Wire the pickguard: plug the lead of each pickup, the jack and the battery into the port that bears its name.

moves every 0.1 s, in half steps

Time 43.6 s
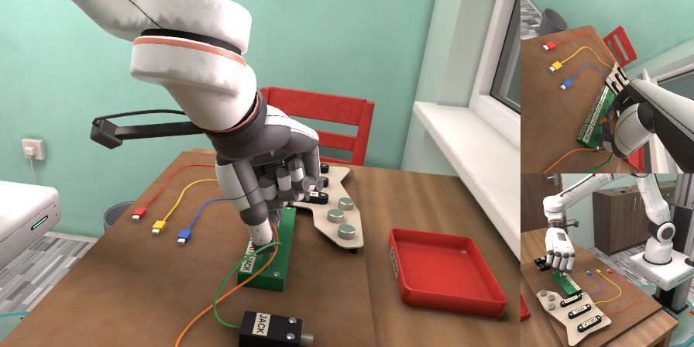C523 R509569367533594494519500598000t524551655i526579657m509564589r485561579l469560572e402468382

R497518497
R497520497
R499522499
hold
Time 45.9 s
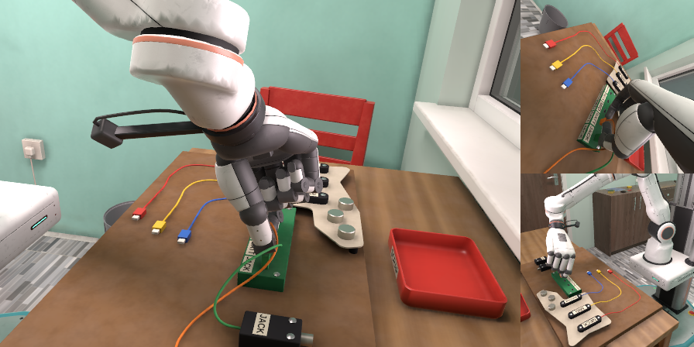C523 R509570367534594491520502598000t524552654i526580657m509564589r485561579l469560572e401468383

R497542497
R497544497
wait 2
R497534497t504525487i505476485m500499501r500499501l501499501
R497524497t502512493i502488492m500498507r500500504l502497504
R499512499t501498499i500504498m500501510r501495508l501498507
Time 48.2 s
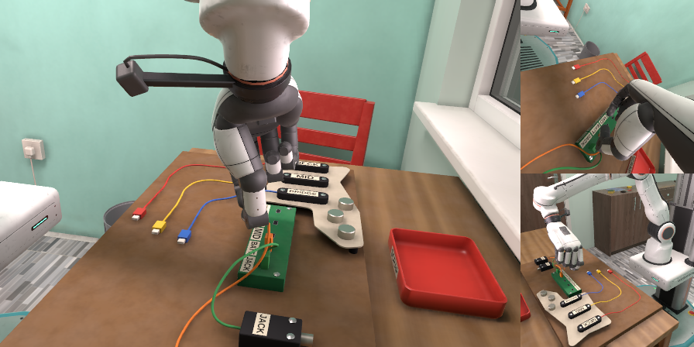C523 R501563371520598493481511598011t525543655i525590657m508562605r486557593l469556584e407470384

R467490521491470514500
R467492521490470515500
R466492522490470515500
R466494522490470515500
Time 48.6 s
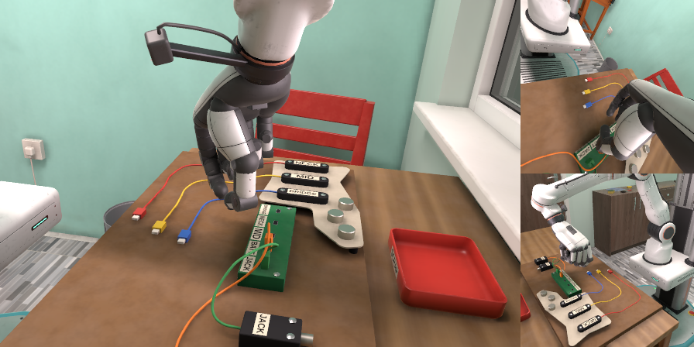C523 R494561375513599490460514591011t525543655i525590657m508562605r486557593l469556584e408470387

R464496524490470515500
R464500524491470517500
R464502524491470517500
R464504524490470515500
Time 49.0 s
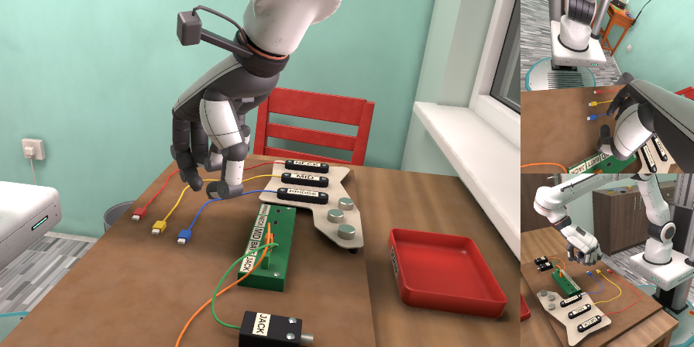C523 R485561381504599484437515576011t525543655i525590657m508562605r486557593l469556584e409470392

R464506524489470514500
R464506524490472515500
R466508522490472515500
R467510521490470515500
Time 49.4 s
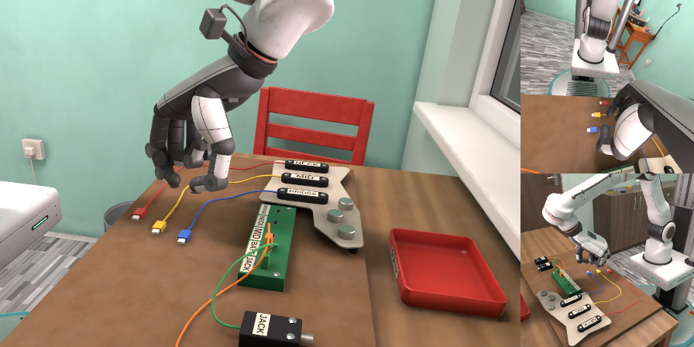C523 R478563385498597476420513558011t525543655i525590657m508562605r486557593l469556584e409469397

R470512521489470514500
R471514519489472514500
R473514515489472514500
R474516514489470514500
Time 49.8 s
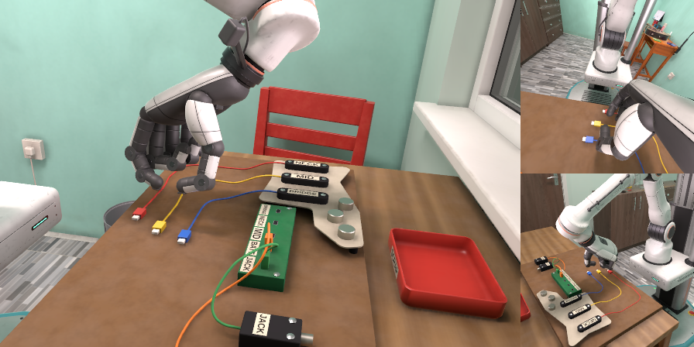C523 R472565389495594467409509540011t525543655i525590657m508562605r486557593l469556584e409470402

R476516512489472514500
R479518510489472514500
R482520507491476511500
R484522504494484508500
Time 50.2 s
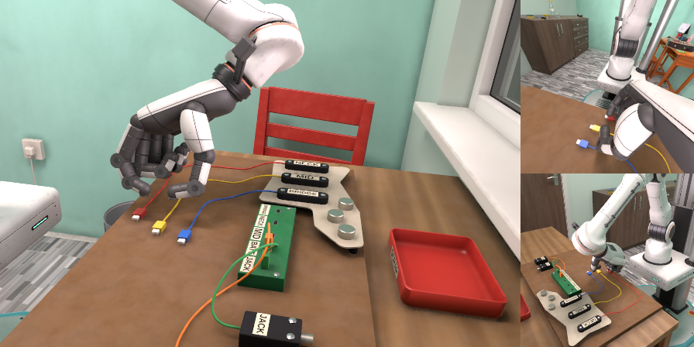C523 R467570391494590458402502518011t525543655i525590657m508562605r486557593l469556584e410470407

R489520500496492504500
R493518498
hold
hold
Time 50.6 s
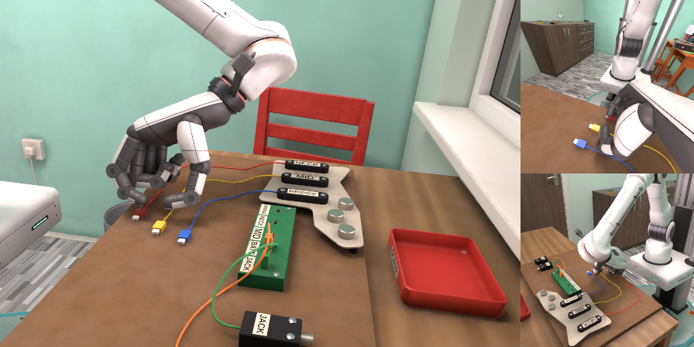C523 R465574391494589455401500512011t525543655i525590657m508562605r486557593l469556584e412471408

hold
R500500497
R502502493
R503504492
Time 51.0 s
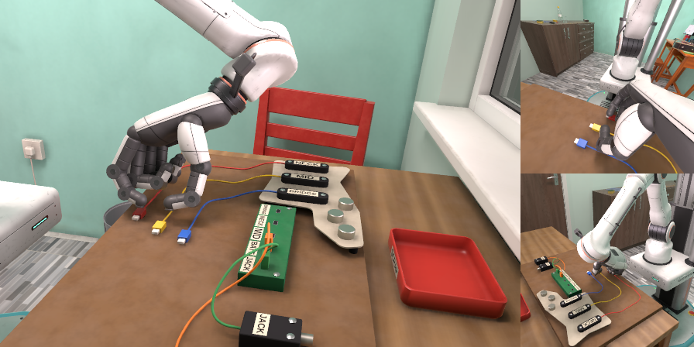C523 R466574391494589455401500512011t525543655i525590657m508562605r486557593l469556584e412471408

R504504490
R504504490501502499500
R506504492
R506502492
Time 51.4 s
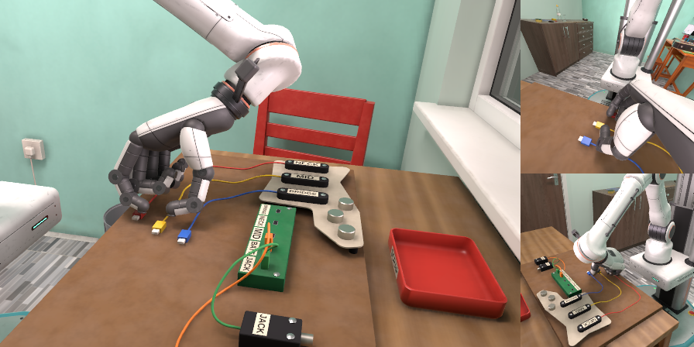C523 R467576389494589456401500513011t525543655i525590657m508562605r486557593l469556584e413472407

R503502492
R503504492
R504504490
R502504493
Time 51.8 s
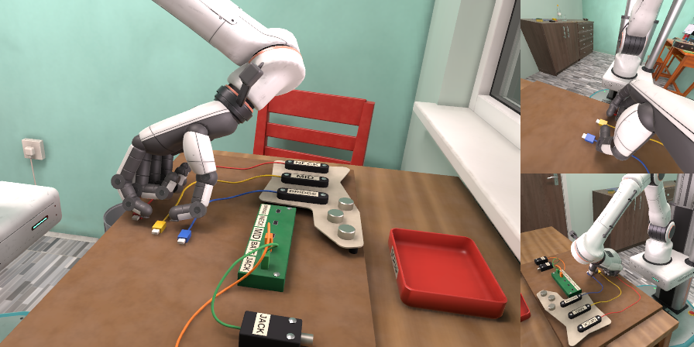C523 R468577387494589455401500514011t525543655i525590657m508562605r486557593l469556584e415473406

R500504497
R500504500
R497504500
R497504500
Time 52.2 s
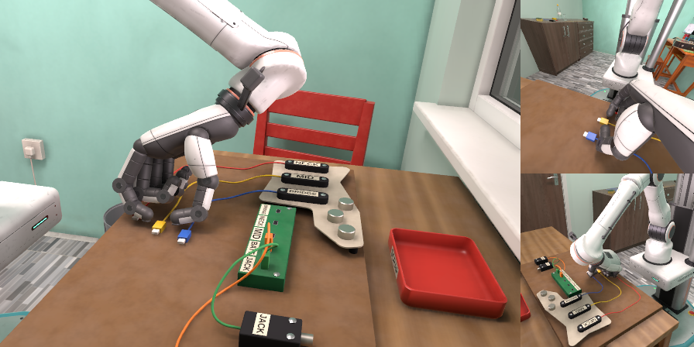C523 R469578387494589455401500514011t525543655i525590657m508562605r486557593l469556584e415473406

R499504499
R499504499
R497504500
R497504500
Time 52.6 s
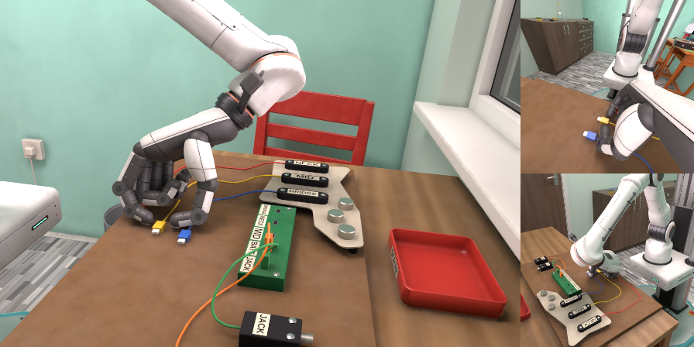C523 R469579387494589456401500513011t525543655i525590657m508562605r486557593l469556584e416474406

R499504499
R499504499
R499498499t499500500
Rt499500499i500497499l501500500
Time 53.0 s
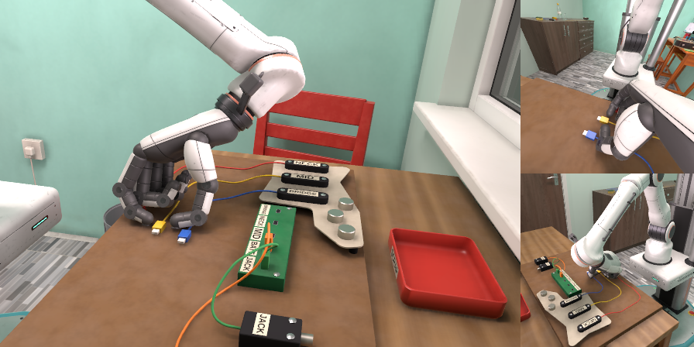C523 R469579387494589456401500513011t525544655i525590657m508562605r486557593l469556584e416474406

Rt500504498i501494498m500500496r500501496l501501497
Rt501508497i501490496r500500496l501501496
Rm501500495r500500496
Rt501506498i501494498m501500495r500500496l501501497
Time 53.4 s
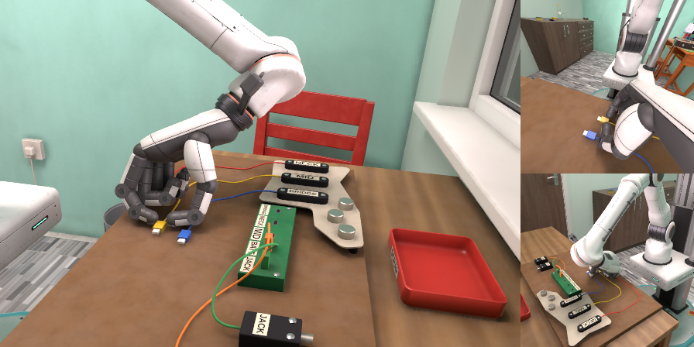C523 R469579387494589456401500513000t525550652i526582653m509562601r486557590l470557581e416474406

Rt499493503i498508503m500500503r500500503l500500503
Rt499492503i498510504m500500503r500500503l500500502
R499498499t499492503m499502505r500501504
Rt500497501i500502501m500500503r500500503l500499502
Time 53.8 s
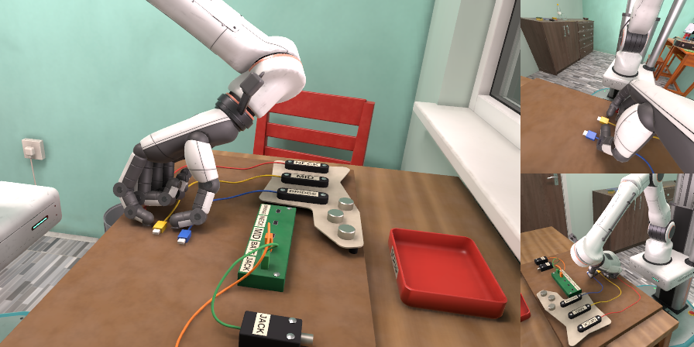C523 R469579387494589455401500513011t524544655i524591657m509562602r486557592l470557582e416474406

Ri500499499m500500503
R497498500t500501500
hold
Rt500504500i500497500
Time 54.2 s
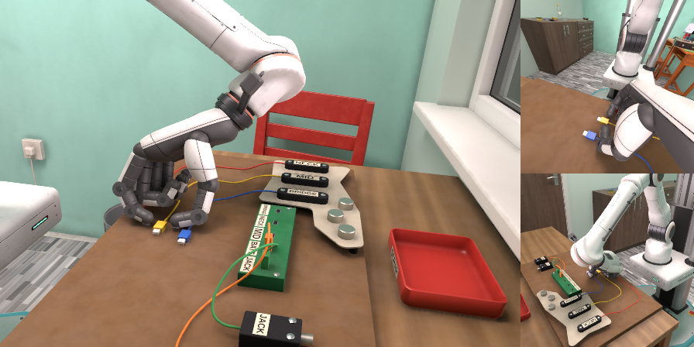C523 R469579387494589456401500513011t524544655i525590656m509562605r486557594l469556584e416474406

R497498497t500505499i501495500
R494498497
Rt500503500i501495500
Ri500495500
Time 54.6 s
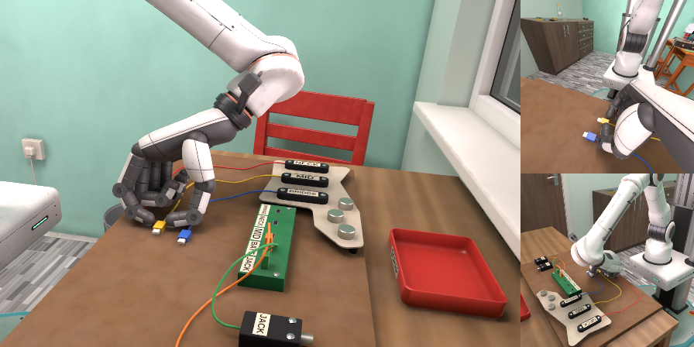C523 R468579386494589456401500513004t525548654i526586657m509562605r486557594l469556584e415473406

Rt500502500i500495500
Rt500503500i500495500
Rt500504500i501495500
Rt500500499i500498499
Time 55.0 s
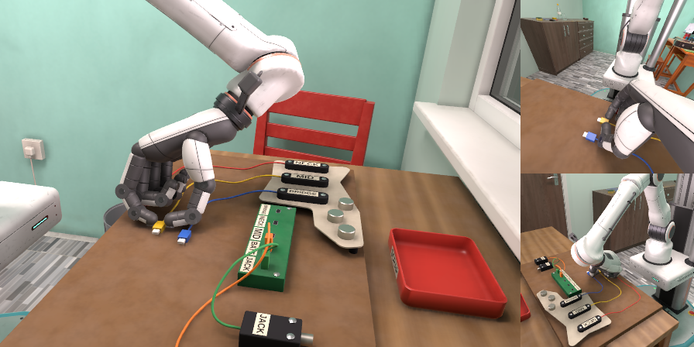C523 R468579387494589455401500513000t524550655i526581657m509562605r486557594l469556584e415473406

R499498499501502499500t501503497i501496497m500500497r500501497l501500498
R501492499513510496500t501507496i501493495m500499495r500500496l501501496
R503482497523516492500t501508496i501493496r500500496
R503478494528520489500t501509496i502492496m500500495r500500496l501501496
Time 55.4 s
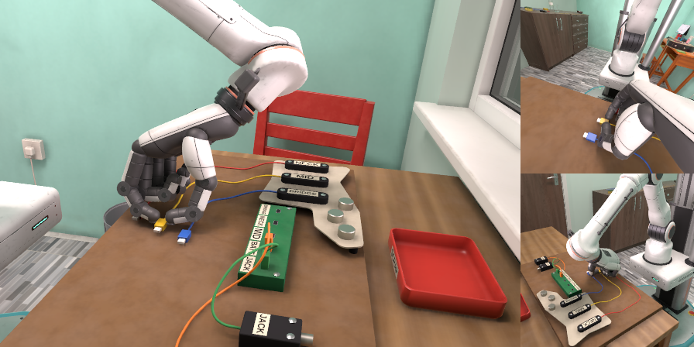C523 R469577387494593464402502520000t525550654i526580656m509561601r486557590l470556581e413472404

R503482494528520486500m500500495r500500496l501501497
R506482494528520486500t500508497i501493497r500500496l501501497
R510484496527520488500i500494497m500500496r499501496l500501497
R513484493526520486500t500504499i500496499m500500496r499501496l500500497
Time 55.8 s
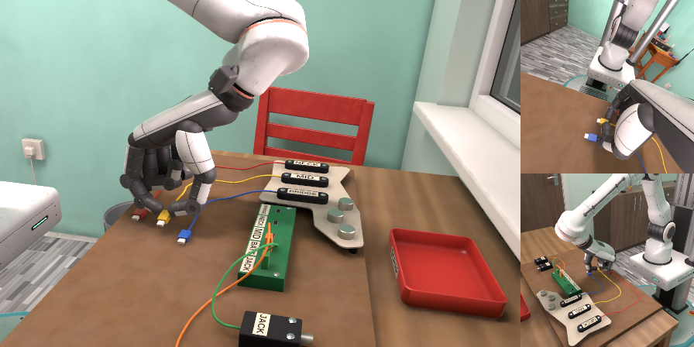C523 R471574387500599485407505536000t524550654i526580657m509561596r486557586l470558577e408469398

R514484492526520483500t501505498i501495498m500500496r499501496l500501497
R516486493524520482500t501506497i501494497m500501496r500501496l500501497
R517488492523520483500t501507497i501493496
R517488492523520483500t501508497m500502498r500502498l500501498
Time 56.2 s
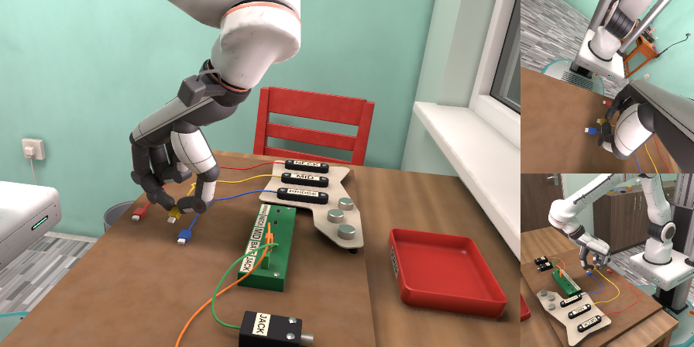C523 R475571386510599501413509549000t524550654i526580657m509562591r486558581l469559573e404467393

R520488492523520480500t502509496i502492495
R520488492523520480500m500501499r499502499
R520490492521520482500t502510496i502491496r499502499
R521490490520522480500t501509497i501492497
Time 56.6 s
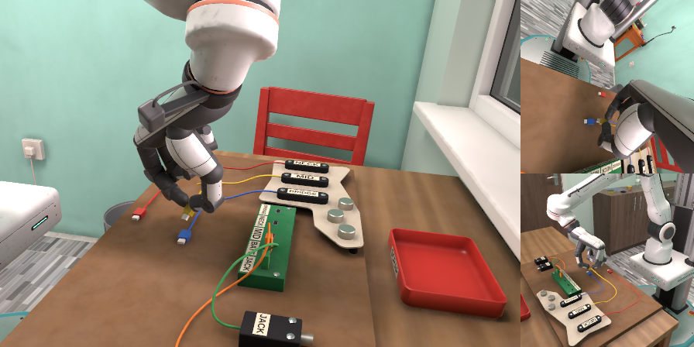C523 R481568385527595516425510565000t525550655i526580657m509564589r485560580l469560572e401466389

R523490492520522478500t501510496i501491496
R523492492519522479500
R523494492519524479500
R523494492517524478500
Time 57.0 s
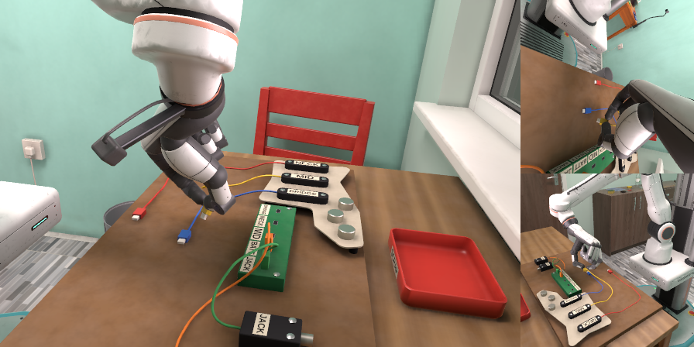C523 R487566383542588523437510577000t525551655i526580657m509564589r485561579l469560572e397465387

R523494492516524479500
R523496492516524479500
R523496492514524478500
R523496492514526478500
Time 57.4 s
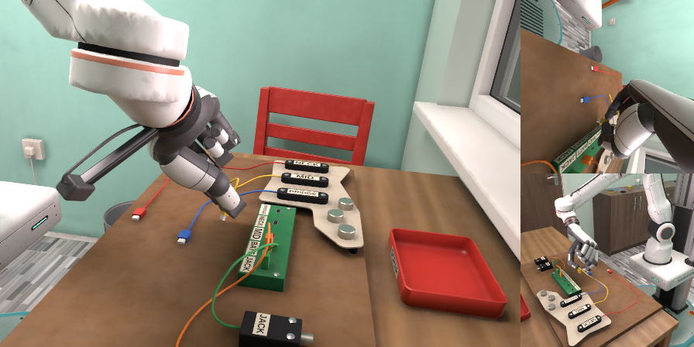C523 R495564381562575523457508590000t525551655i526580657m509564589r485561579l469560572e393464386

R523498495513526479500
R523500495512526478500
R523500495512526478500
R521500493512528478500
